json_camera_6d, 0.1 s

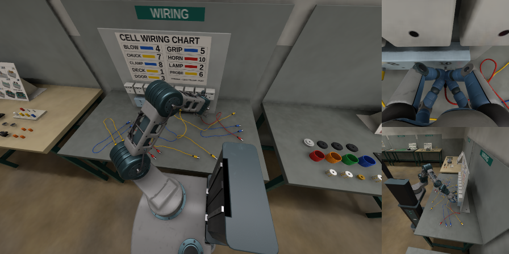R 77 -118 923, 8 0 100, 62 78 -5, 7, tips 0 -11 152, 7 0 151, 0 15 154, -15 0 155. Base. Head -83 52. Camera 737, 0 -62 -78
{"arm": {"position": [0.077, -0.118, 0.923], "rotation": [0.778, -0.625, -0.064, 0.623, 0.780, -0.051], "gripper": 0.007, "thumb": [0.000, -0.011, 0.152], "index": [0.007, 0.000, 0.151], "middle": [0.000, 0.015, 0.154], "ring": [-0.015, 0.000, 0.155]}, "base": [0.000, 0.000, 0.000], "head": [-1.450, 0.902]}

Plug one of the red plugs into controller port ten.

{"arm": {"position": [0.077, -0.120, 0.923], "rotation": [0.776, -0.626, -0.070, 0.625, 0.780, -0.047], "gripper": 0.000, "thumb": [0.000, 0.001, 0.145], "index": [-0.010, 0.000, 0.138], "middle": [0.000, -0.012, 0.136], "ring": [0.012, 0.000, 0.137]}, "base": [0.000, 0.000, 0.000], "head": [-1.450, 0.901]}
